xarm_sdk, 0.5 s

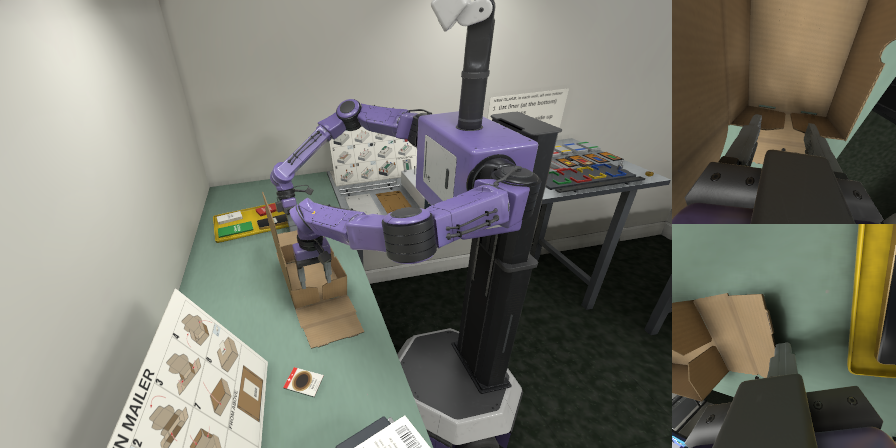R 545 -312 832, -5 32 -95, 14 -94 -32, 0. L 509 69 883, 0 1 -100, -99 -10 0, 62. Base. Camera 554 898 1555, -12 -85 -51, -98 18 -7
right.set_servo_cartesian([544.9, -312.3, 832.4, -161.1, 0.2, 8.3])
right.set_gripper_position(0)
left.set_servo_cartesian([508.6, 69.1, 883.5, -179.9, 0.3, -84.0])
left.set_gripper_position(565)
base.move(0.0, 0.0, 0.0)

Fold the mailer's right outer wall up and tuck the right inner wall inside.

right.set_servo_cartesian([537.0, -246.2, 905.7, -156.5, 0.0, 8.7])
right.set_gripper_position(1)
left.set_servo_cartesian([509.3, 70.0, 875.8, -180.3, 0.1, -84.0])
left.set_gripper_position(572)
